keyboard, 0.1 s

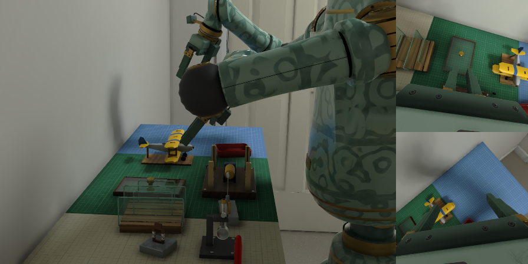R -19 194 1492, -40 89 22, 51 1 86, 110. L -24 300 1112, -60 80 5, 7 0 100, 20. Base. Camera 429, 0 25 97, 100 -1 0

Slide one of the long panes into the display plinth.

L> a10 s20 l1
